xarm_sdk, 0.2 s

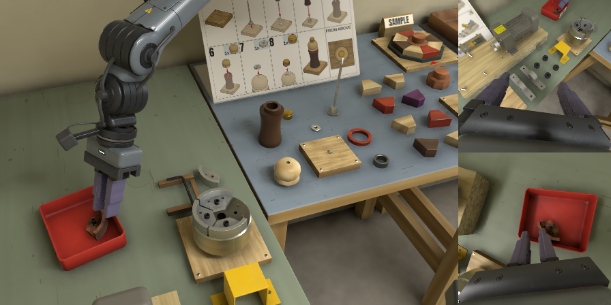R 655 -432 71, 41 16 -90, 15 -98 -11, 20. L 611 88 214, 25 -65 -72, -96 -25 -11, 94. Base. Camera 877 140 705, -50 -55 -66, -74 67 0
right.set_servo_cartesian([654.5, -431.7, 71.2, -173.3, -25.4, 5.5])
right.set_gripper_position(184)
left.set_servo_cartesian([610.6, 88.1, 214.3, -171.5, -43.5, -81.4])
left.set_gripper_position(850)
base.move(0.0, 0.0, 0.0)

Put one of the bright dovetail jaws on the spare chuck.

right.set_servo_cartesian([621.0, -426.9, 78.4, -168.1, -17.7, -13.9])
left.set_servo_cartesian([610.8, 88.2, 214.4, -171.5, -43.5, -81.4])
